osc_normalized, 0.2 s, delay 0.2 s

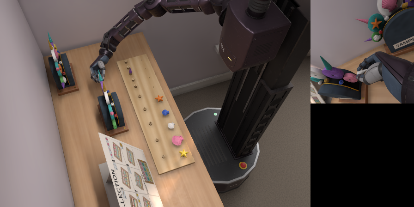R 589 -216 121, 4 97 -23, 96 -10 -26, 6, tips 12 30 104, 20 48 105, 5 49 105, -9 36 47, -18 35 43. Base. Camera 641 646 1215, -18 -51 -84, -94 34 0

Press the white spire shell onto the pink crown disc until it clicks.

[-0.002, 0.024, -0.006, 0.000, 0.000, 0.000, 1.00, 0.000, 0.000, 0.000, 0.000, 0.000, 0.000, 0.000, 0.000, 0.000, 0.000, 0.000, 0.000, 0.000, 0.000, 0.000, 0.000, 0.000, 0.000]
